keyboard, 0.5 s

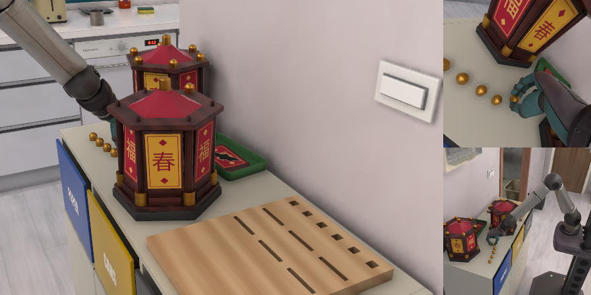R -215 533 1118, 0 100 0, 75 0 66, 14, tips 15 33 125, 24 62 126, 6 62 126, -10 40 65, -21 39 58. Base. Camera 1450, 1 42 91, 100 -2 0

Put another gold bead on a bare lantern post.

> d12 r64 s1 x14 thumb 0 1 0 index -1 -3 -1 middle 0 -1 0 ring 0 0 -4 little 0 1 -3
